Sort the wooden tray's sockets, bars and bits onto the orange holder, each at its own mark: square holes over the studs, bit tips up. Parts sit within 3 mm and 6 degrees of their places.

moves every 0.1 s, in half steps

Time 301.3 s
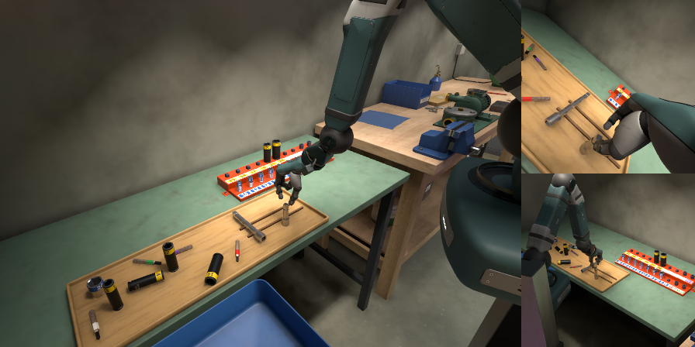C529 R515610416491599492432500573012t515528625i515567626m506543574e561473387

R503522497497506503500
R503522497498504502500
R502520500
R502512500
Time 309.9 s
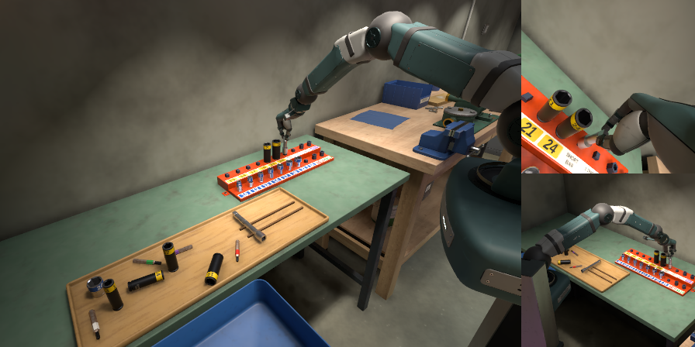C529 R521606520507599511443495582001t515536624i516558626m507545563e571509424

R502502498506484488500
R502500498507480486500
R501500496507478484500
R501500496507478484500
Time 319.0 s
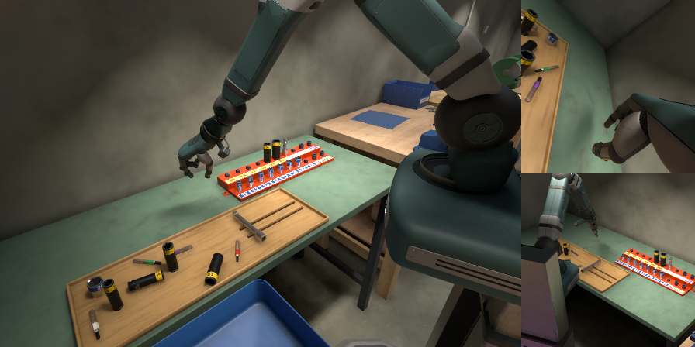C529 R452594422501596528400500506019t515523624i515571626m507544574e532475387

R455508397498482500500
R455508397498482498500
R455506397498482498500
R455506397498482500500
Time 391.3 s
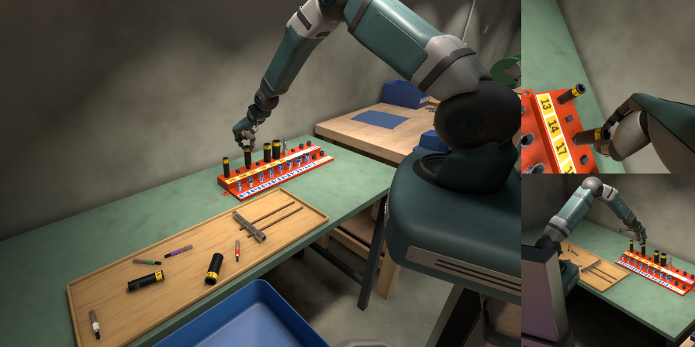C529 R484603490514596523415500553011t516529624i516564625m507545563e542489418

hold
R511498487502498502500t500509498i501490498
R520500477507498503500t500508498i501491498
R520508477i501492498
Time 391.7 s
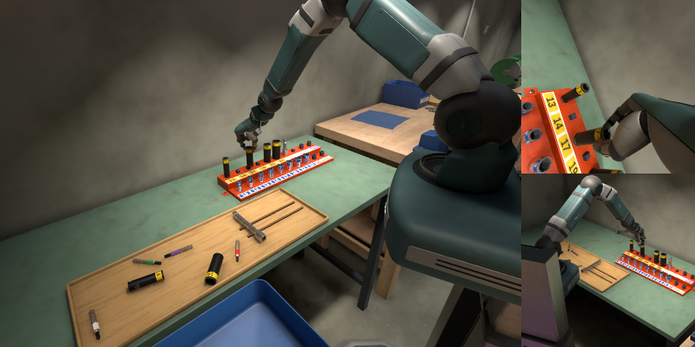C529 R486603488512596526415497552011t516528624i516564626m507545563e543487417

R513516485502498502500t500507499
R505518495
R502518498500498498500i501493498m500500501
R500512500503492493500
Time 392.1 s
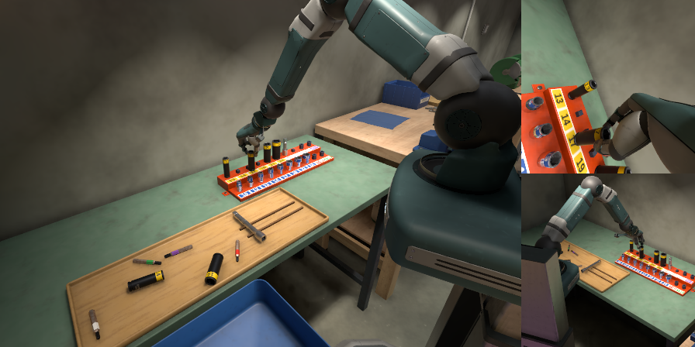C529 R487607486513596526414498551011t516528625i516564626m507545563e542488418

R500510498506486490500t500507498
R499504496512482489500i500494498m500500501
R499502496516480490500
R499504496519478492500
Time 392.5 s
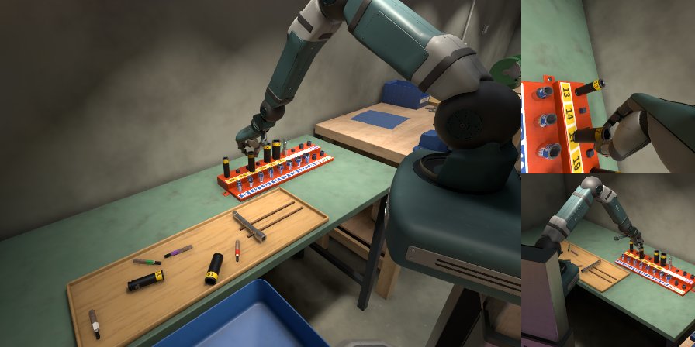C529 R487608486515592537408500538011t515528624i515564625m507545564e541488418

R499504496517480492500
R501502496511488495500
R502502498
hold
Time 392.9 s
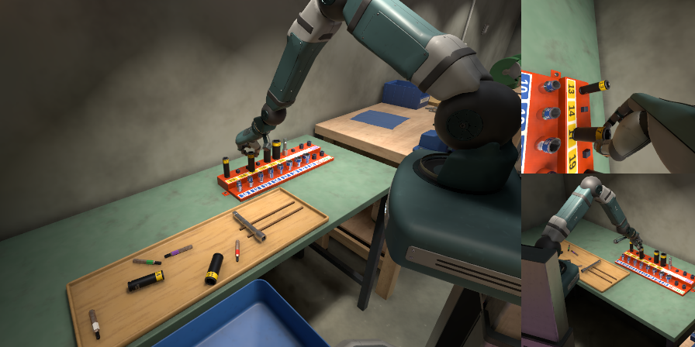C529 R487608486515588545405500531011t515528624i515565625m507545564e541488417

R500502502
hold
hold
R502486500t500507498i501491498m500500501
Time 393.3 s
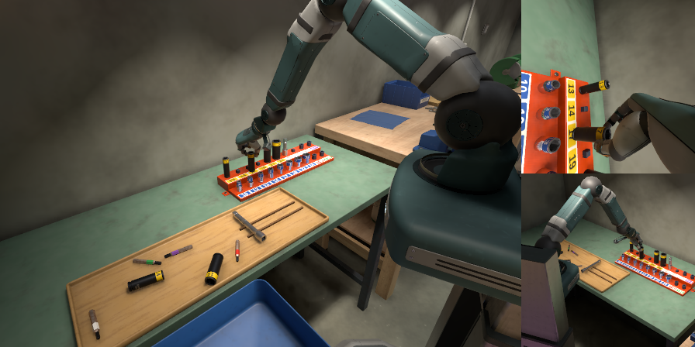C529 R487608486515588545405500531011t515528624i515565625m507545564e541488417

R502472498t501510497i502489497m499500500
R498466500
R497474503498502500500i502489497m500500499
R490488512496504501500t500511498
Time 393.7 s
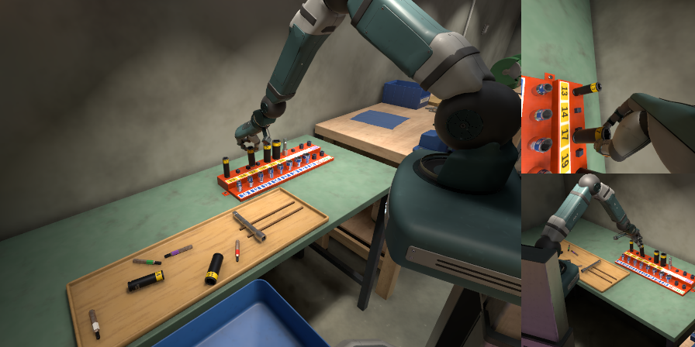C529 R487602486515589544405500532011t516529624i516564625m506545564e543485415

R484500520494506501500m500500499
R484504522494506501500
R487502517
R492500508498502502500
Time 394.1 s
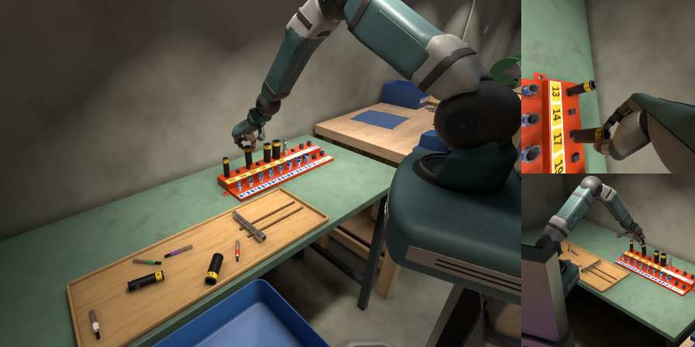C529 R484603490515590540406500535011t515529624i516564625m506545563e541488417

hold
hold
hold
hold
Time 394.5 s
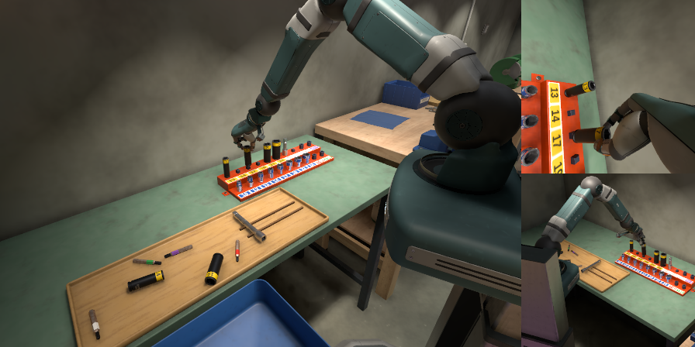C529 R484603490515590540407500536011t515529624i516564625m506545563e541488417

hold
hold
R507498494498504502500t500509497i501490497
R512498489495506503500t500508498i501491498
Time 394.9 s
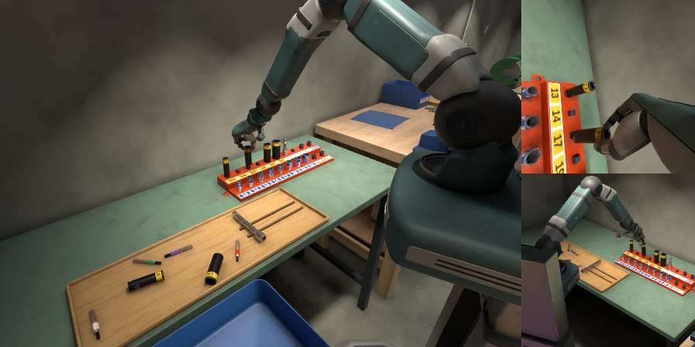C529 R484603489515591539407499537011t515528624i515564625m506545563e541488417

R517498484493508504500i501492498
R517500484493510506500t500507498
R512508489
R507516494498504502500i501493498
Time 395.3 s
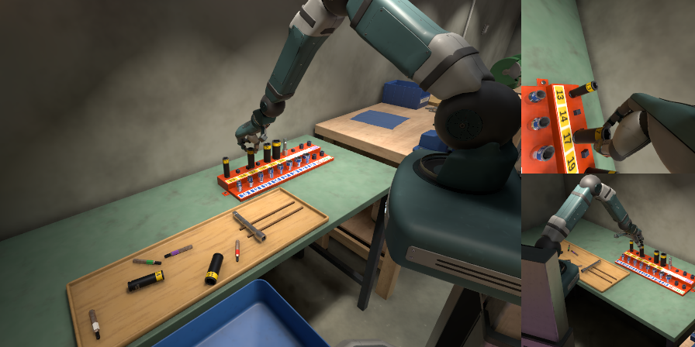C529 R487605486514593535409498542011t515528624i515564626m506545563e543486416

R502518498498502500500m500500501
R500514500498502500500
R500510502490510502500t500507499
R501506504481520506500m500500501
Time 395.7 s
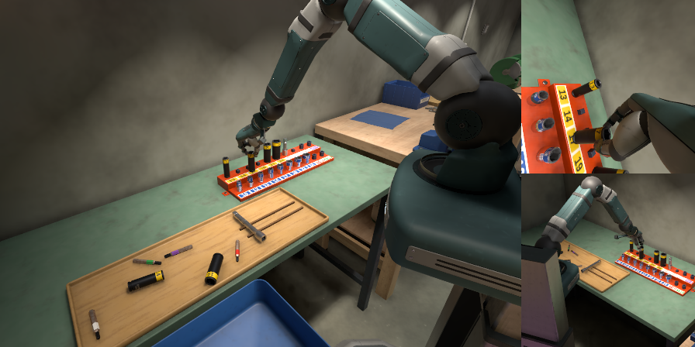C529 R487608487514595529412499547011t515528624i516564625m506544564e542488418

R501502504479524509500
R501500504480526511500
R503502503482528512500
R503502503483528514500
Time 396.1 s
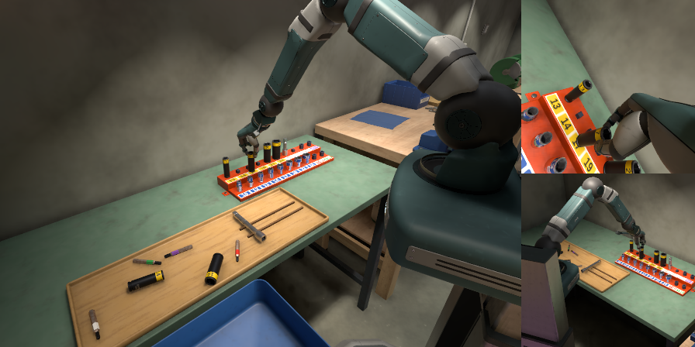C529 R487608487510599513423500564011t514528624i516564625m506544565e542489419

R503502503485528514500
R503502503485528514500
R505502503485530516500
R505502503487530517500
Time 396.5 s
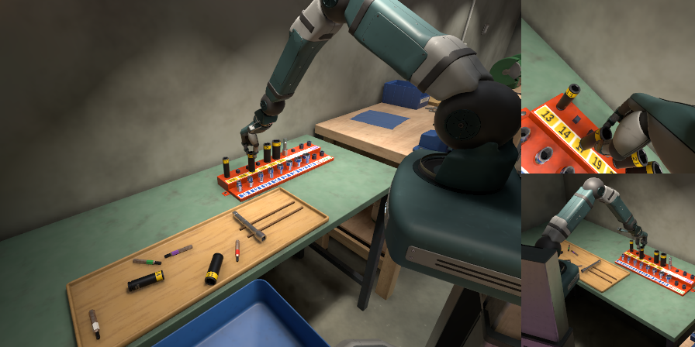C529 R488608487501600501439500579011t514528624i516564625m506544565e543489420

R505502503489528517500
R504502501489528517500
R504502501489528517500
R504502501490528519500t503507498i500494499
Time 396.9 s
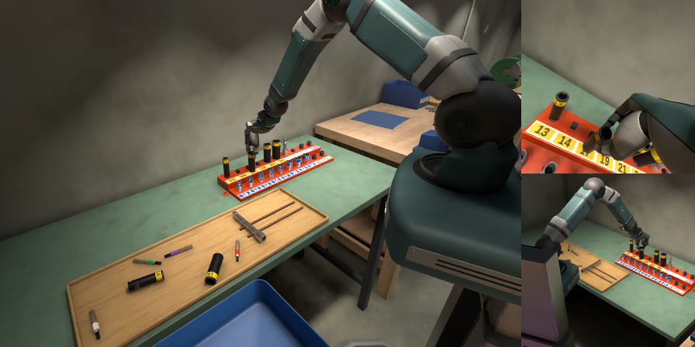C529 R488608487488599494456500590011t514528624i516564625m506544565e544489420

R504504501492528520500
R504504501492528520500
R504504501493528522500
R506504501493528522500
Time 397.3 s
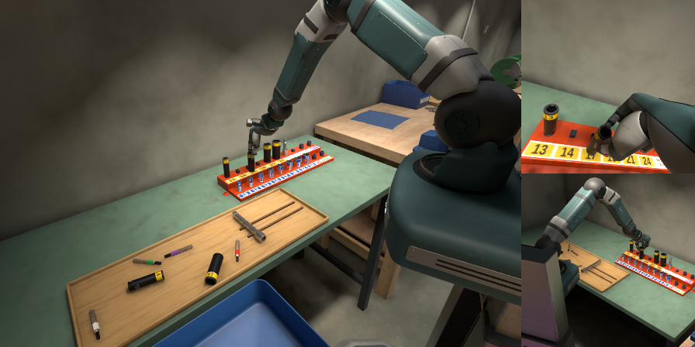C529 R488608487471595493476500597011t516529624i515565626m506544565e545489421

R506504499495526524500
R506504499497526523500
R506504499497524525500
R504504499497522525500t500506499
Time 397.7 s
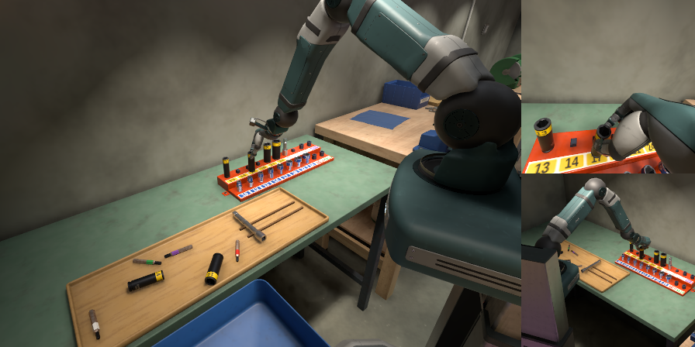C529 R488609487453588497494500600011t516529624i515565626m506544565e545489421

R502504500500514516500
R502504500
hold
hold
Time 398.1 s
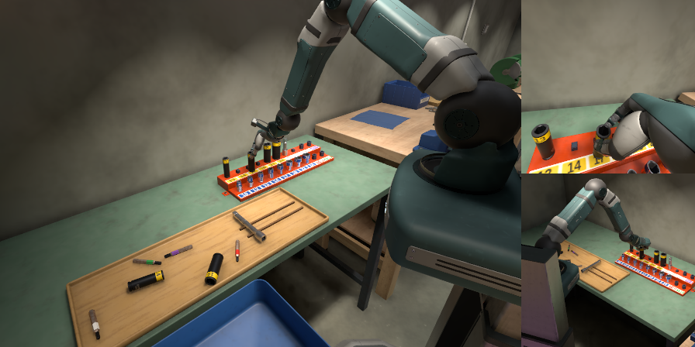C529 R489609487449586499498500600011t516529624i515565626m506544565e545490422

R500486500t500509498i502489497
R502472498t500510498i502488497m500500499
R500466500t500511497
R497470503500498498500t501511497m500501499
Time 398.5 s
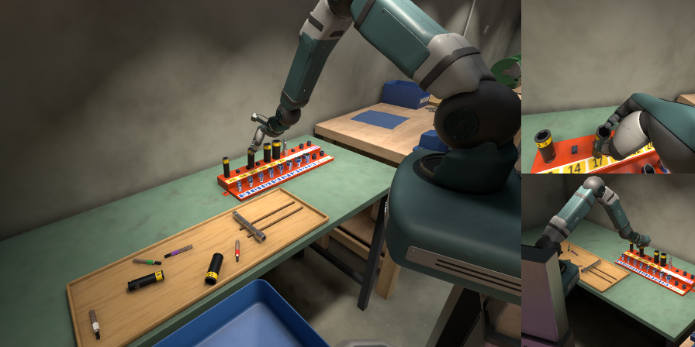C529 R489604487449586499498500600011t515529624i515564626m506544564e546487420

R488486511499496496500
R482498518501494494500
R482504520501494494500
R485502516501494494500
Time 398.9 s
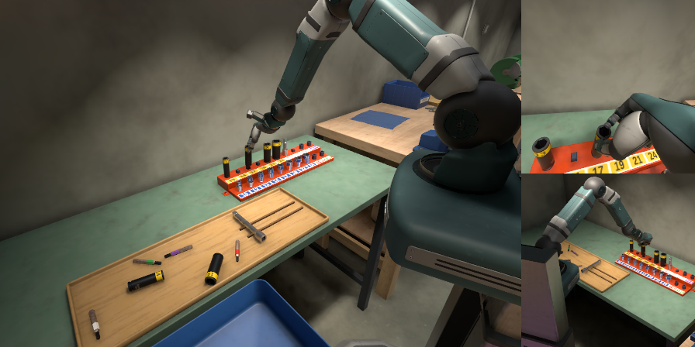C529 R485604490453588497494500600011t515529624i515564626m506545563e546488420

R492500508
hold
hold
hold
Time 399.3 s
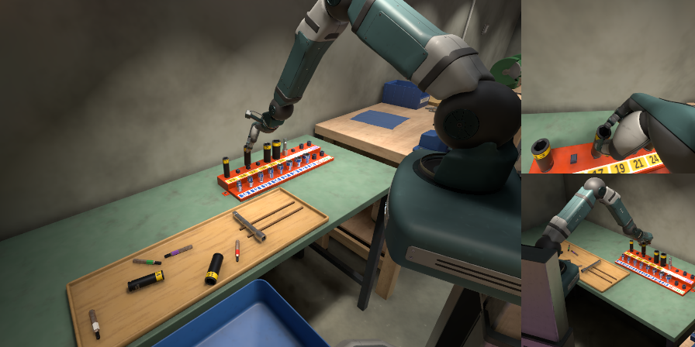C529 R485604491454589497493500600011t515529624i515564626m506545563e545489421

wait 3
R502500500
R502502500t501509498i501490497m500500499
R502504500t501508498
R502506500i501491498
